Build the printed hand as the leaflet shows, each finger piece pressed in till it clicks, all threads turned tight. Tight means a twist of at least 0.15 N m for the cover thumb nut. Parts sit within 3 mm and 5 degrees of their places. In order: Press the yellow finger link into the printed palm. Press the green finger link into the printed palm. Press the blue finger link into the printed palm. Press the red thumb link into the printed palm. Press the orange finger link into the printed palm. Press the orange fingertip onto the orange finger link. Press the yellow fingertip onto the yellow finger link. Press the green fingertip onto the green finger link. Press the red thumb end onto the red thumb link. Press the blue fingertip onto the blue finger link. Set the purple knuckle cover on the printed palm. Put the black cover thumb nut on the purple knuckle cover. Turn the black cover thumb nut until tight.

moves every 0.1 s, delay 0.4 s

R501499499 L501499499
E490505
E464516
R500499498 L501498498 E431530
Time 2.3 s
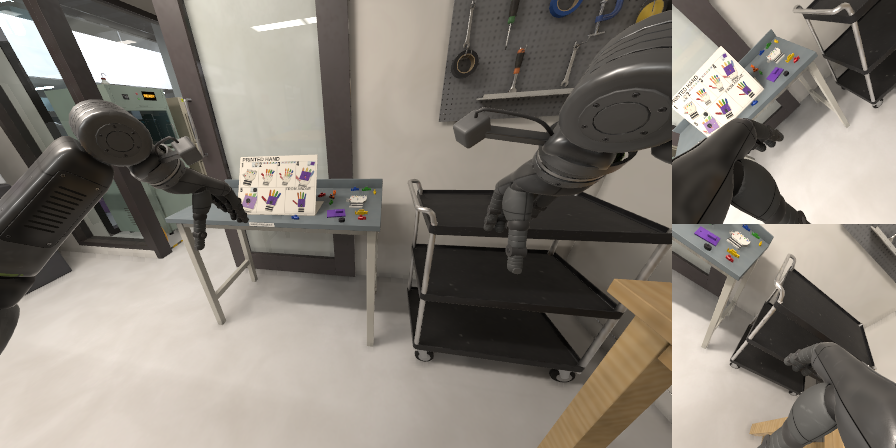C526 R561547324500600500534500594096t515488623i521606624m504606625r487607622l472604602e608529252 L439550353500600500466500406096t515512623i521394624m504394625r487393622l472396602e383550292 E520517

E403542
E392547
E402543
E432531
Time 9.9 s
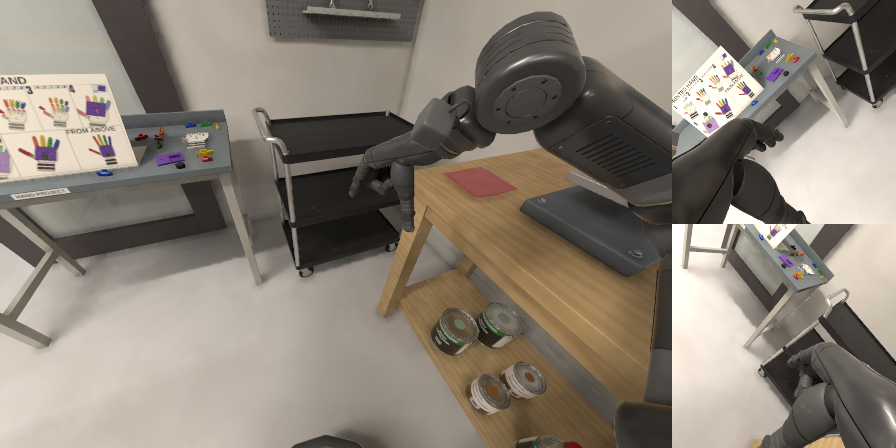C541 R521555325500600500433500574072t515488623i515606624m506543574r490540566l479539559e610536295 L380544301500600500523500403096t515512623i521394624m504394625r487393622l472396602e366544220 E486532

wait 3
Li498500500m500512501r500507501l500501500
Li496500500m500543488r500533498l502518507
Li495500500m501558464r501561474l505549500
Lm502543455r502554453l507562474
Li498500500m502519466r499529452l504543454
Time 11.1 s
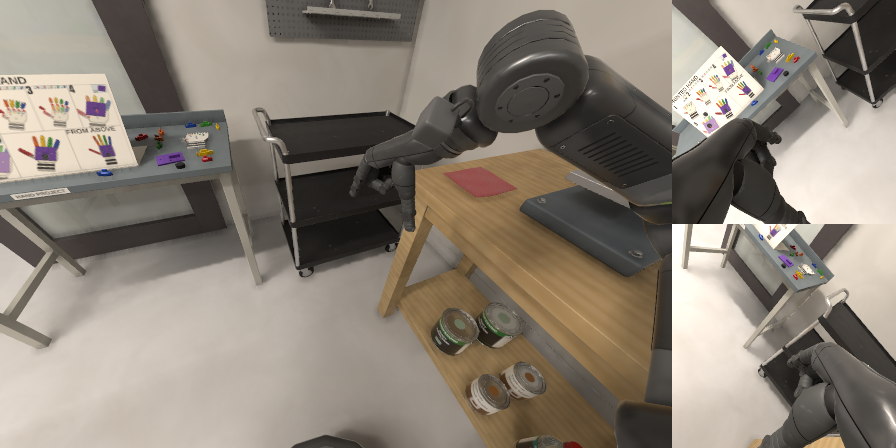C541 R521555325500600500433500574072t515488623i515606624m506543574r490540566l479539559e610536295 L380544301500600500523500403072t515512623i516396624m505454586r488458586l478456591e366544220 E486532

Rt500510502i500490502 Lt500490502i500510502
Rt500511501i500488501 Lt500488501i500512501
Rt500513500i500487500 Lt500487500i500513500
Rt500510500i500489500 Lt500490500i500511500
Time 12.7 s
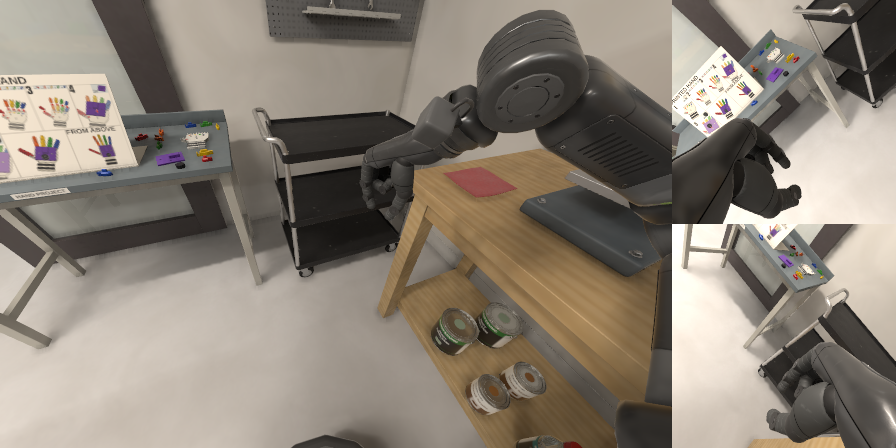C541 R521555325500600500433500574011t515527625i516563626m506543574r490540566l479539559e610536295 L380544301500600500523500403011t515473625i516437626m506457574r490460566l478460560e366544220 E486532

R500500500t501516495i502484494m500500498r500501498l500500498 Lt500503502m500500501 B513498508
Rt499500500i499502500m501500500r500500499l501500500 Lt499504502 B519497512
Ri499507502m500500501r500500501l501500500 L501499502 B526496515
Rt499493502r500500501l500500501 B531495519
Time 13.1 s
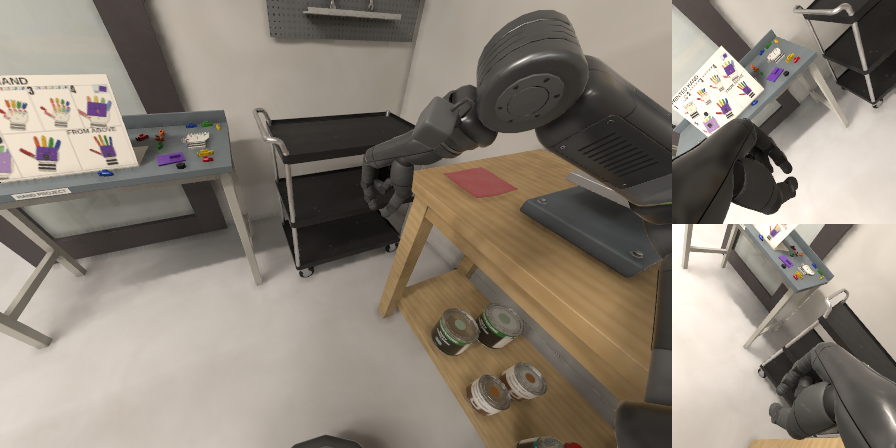C541 R521555325500600500433500574005t515532624i516560625m506544574r490540566l479539560e610536295 L380544301500600500523500403000t516463623i517446623m506457573r490460565l479460559e366544220 E486532

Rt500497501 B536495522
B541494526
B545494528
B549493531
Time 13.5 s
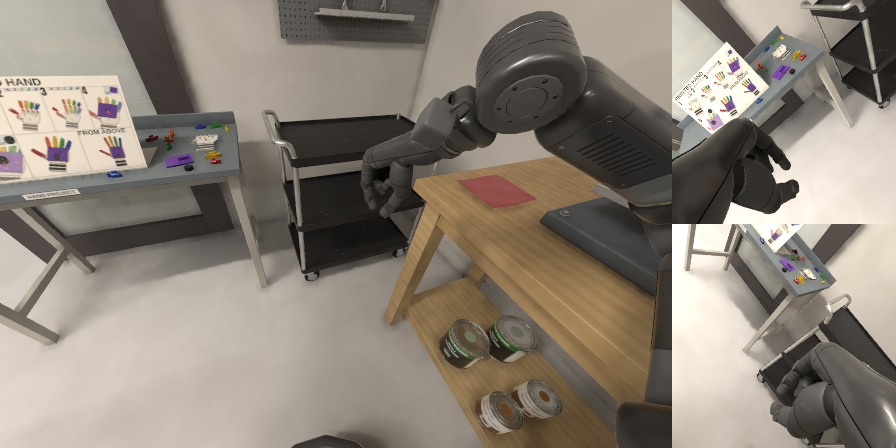C541 R521555325500600500433500574003t515533624i516559625m506544574r490540566l479539559e610536294 L380544301500600500523500403005t515468625i515439625m506456574r490460566l479460560e367544220 E486532

B554493534
L500500501 B557492535
B561492538
B564492540
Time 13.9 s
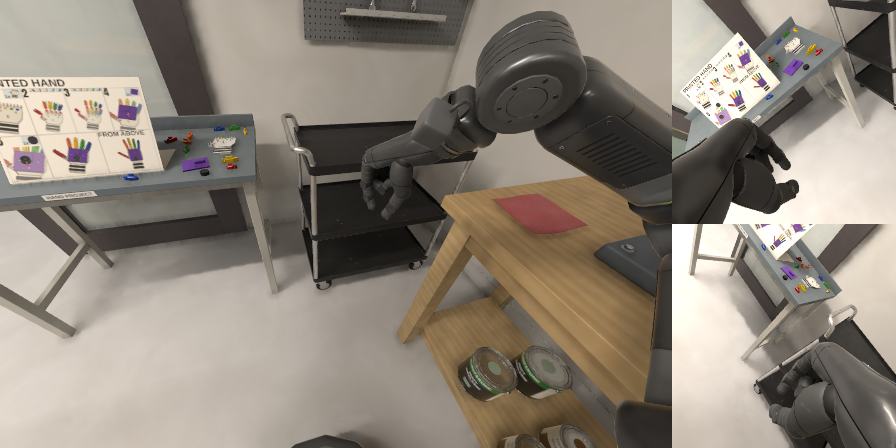C541 R521555325500600500433500574006t515532624i516561625m506544575r490540566l479539560e611536292 L380544301500600500523500403005t515468625i515439625m506456574r490460566l479460560e367544219 E486532

B565492541
B567491541
B568491542
B569491543
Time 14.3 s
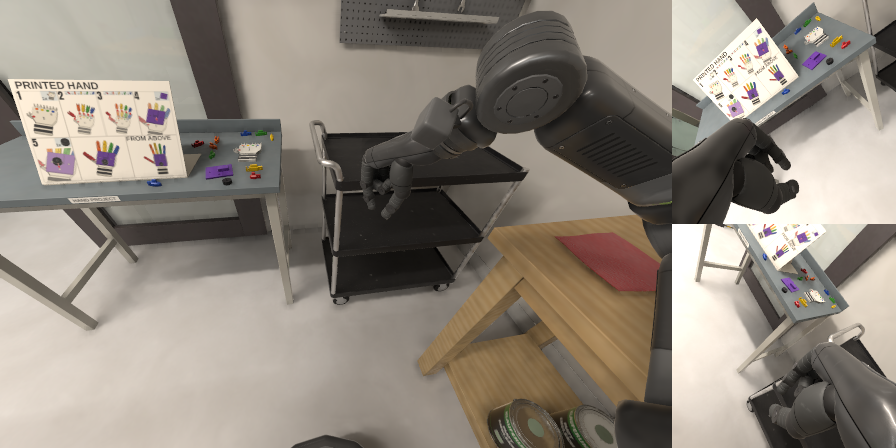C541 R521555325500600500433500574006t515532624i516561625m506544575r490540566l479539560e611536291 L380544301500600500523500403005t515468625i515439625m506456574r490460566l479460560e367544219 E486532

B570492544
B569492543
B569491543
B569491543
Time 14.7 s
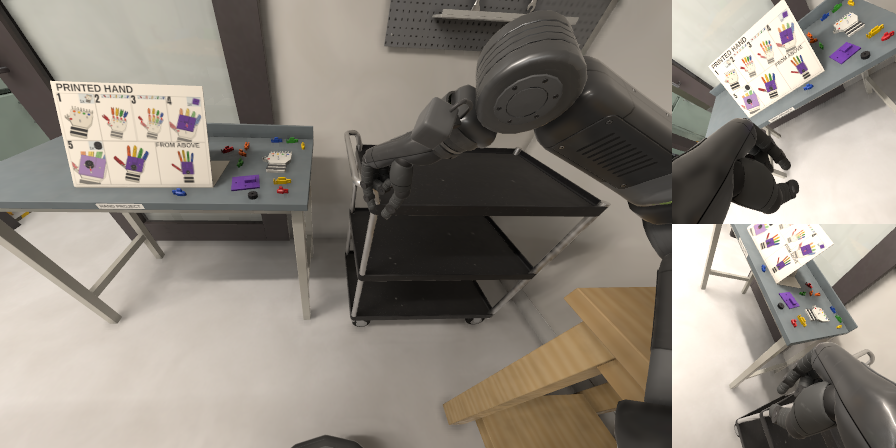C541 R521555325500600500433500574006t515532624i516561625m506544575r490540566l479539560e611536290 L380544301500600500523500403005t515468625i515439625m506456574r490460566l479460560e367544218 E486532

B566492541
B564492539
B561492538
B558492537
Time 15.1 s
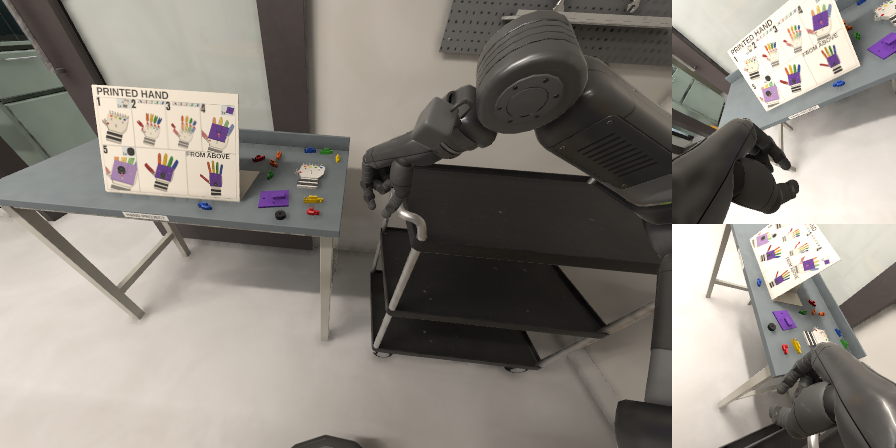C541 R521555325500600500433500574006t515532624i516561625m506544575r490540566l479539560e611536290 L380544301500600500523500403005t515468625i515439625m506456574r490460566l479460560e367544218 E486532

B554493534
B551493532
B547493529
B542494526
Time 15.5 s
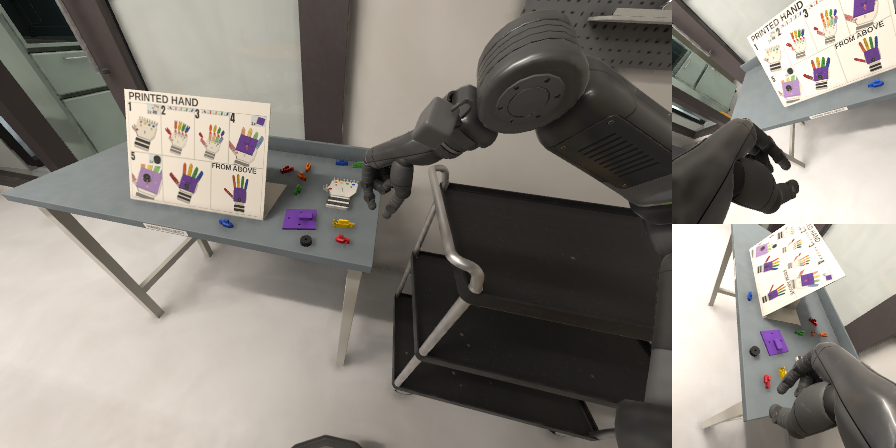C541 R521555325500600500433500574006t515532624i516561625m506544575r490540566l479539560e611536290 L380544301500600500523500403005t515468625i515439625m506456574r490460566l479460560e367544218 E486532

B538495524
B533495521
B527496517
B522497513
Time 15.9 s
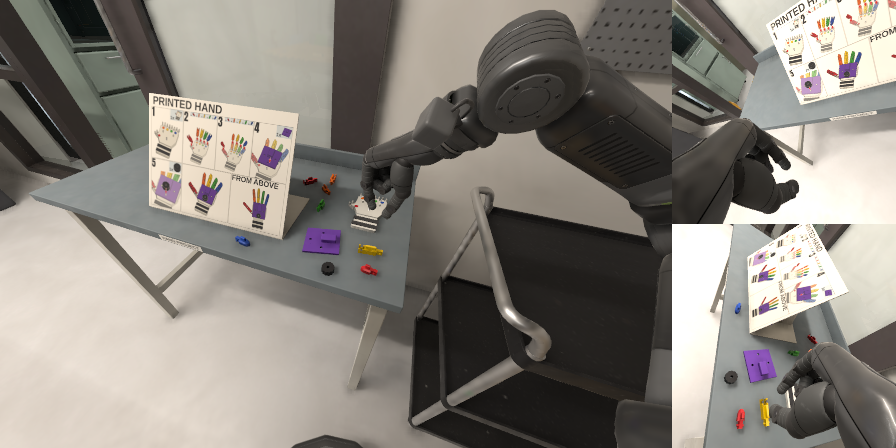C541 R521555325500600500433500574006t515532624i516561625m506544575r490540566l479539560e611536291 L380544301500600500523500403005t515468625i515439625m506456574r490460566l479460560e367544218 E486532

B515498509
B510498506
hold
hold
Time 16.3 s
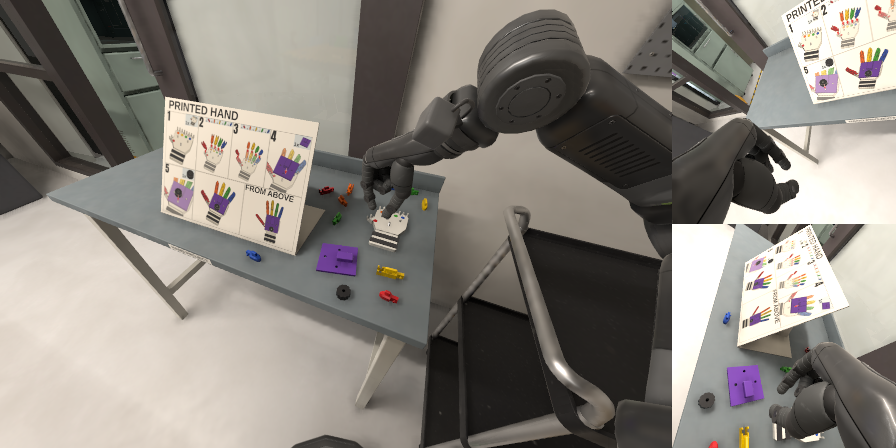C541 R521555325500600500433500574006t515532624i516561625m506544575r490540566l479539560e610536293 L380544301500600500523500403005t515468625i515439625m506456574r490460566l479460560e367544218 E486532

hold
hold
hold
hold
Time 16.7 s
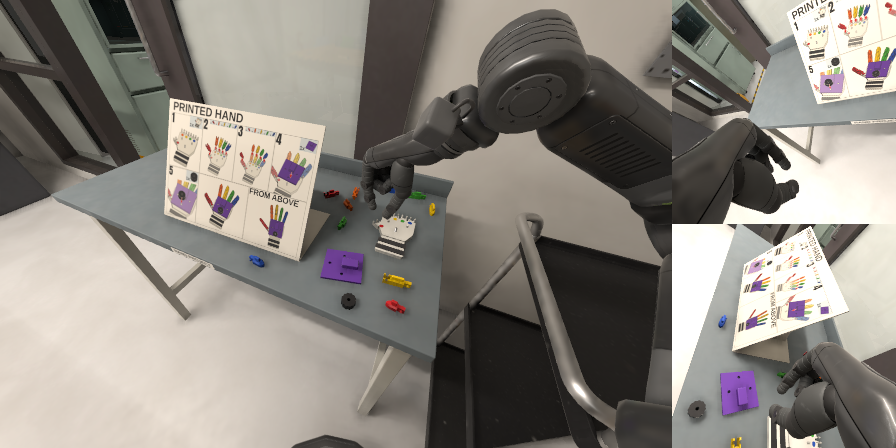C541 R521555325500600500433500574006t515532624i516561625m506544575r490540566l479539560e610536295 L380544301500600500523500403005t515468625i515439625m506456574r490460566l479460560e366544219 E486532

hold
hold
hold
R501493498 L501492498
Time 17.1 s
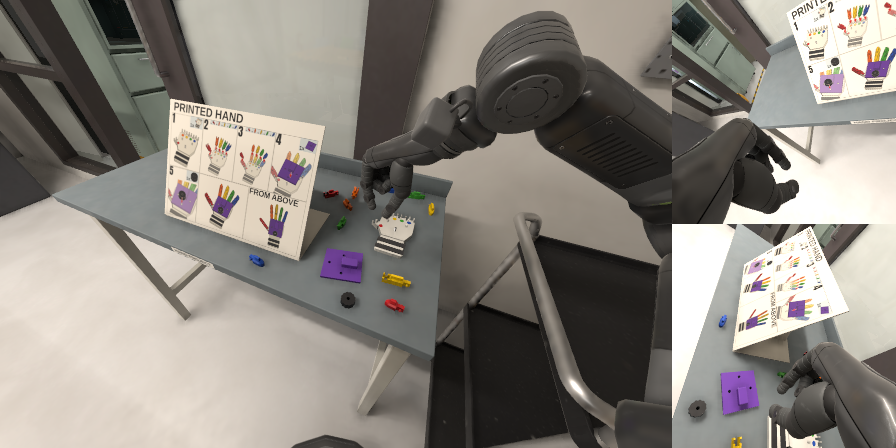C541 R521555325500600500433500574006t515532624i516561625m506544575r490540566l479539560e610536295 L380544301500600500523500403005t515468625i515439625m506456574r490460566l479460560e367544220 E486532

R501484498501500500500 L501484498
R501484498 L502483498
hold
L501498499
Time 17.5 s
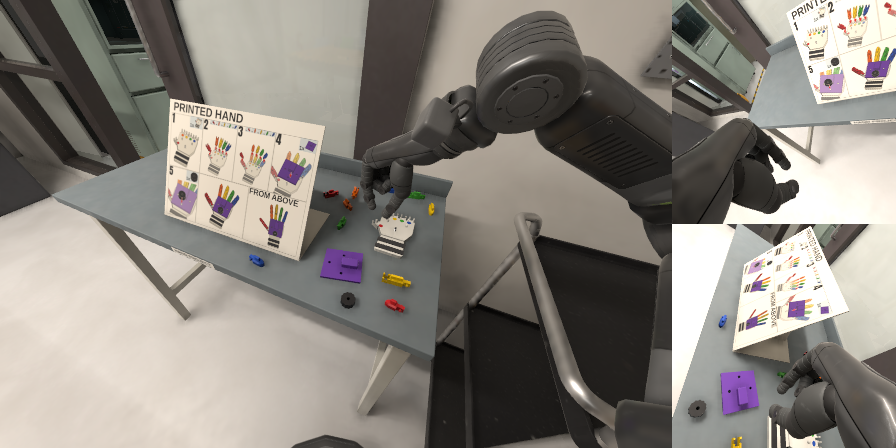C541 R521555325500600500433500574006t515532624i516561625m506544575r490540566l479539560e610536295 L380544301500600500523500403005t515468625i515439625m506456574r490460566l479460560e366544220 E486532

hold
hold
hold
hold
